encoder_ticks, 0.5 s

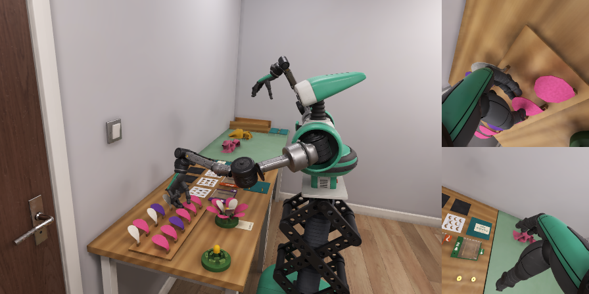R joints 135 79 -70 115 -89 115 -133, 353 -357 481, 1 0 -100, 96 -29 1, 96, tips 15 -12 123, 21 106 124, 4 106 125, -13 107 122, -28 104 102. L joints 73 27 -63 59 44 -102 16, 563 284 60, -61 38 -69, -78 -13 62, 24, tips 15 -27 124, 24 -66 125, 7 -66 125, -10 -40 66, -22 -39 60. Torso joints 251. Base. Camera 111 1362 695, 25 -92 -30, -96 -28 5
3582,2950,1248,3351,1033,3361,539,96,15,-12,123,21,106,124,4,106,125,-13,107,122,-28,104,102,2873,2358,1331,2718,2550,887,2226,24,15,-27,124,24,-66,125,7,-66,125,-10,-40,66,-22,-39,60,251,0,0,2048

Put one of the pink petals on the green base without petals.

3581,2952,1247,3351,1032,3359,538,96,15,-12,123,21,106,124,4,106,125,-13,107,122,-28,104,102,2866,2355,1312,2706,2590,826,2204,24,15,-28,124,24,-66,125,7,-66,125,-10,-40,66,-21,-39,60,252,0,0,2048
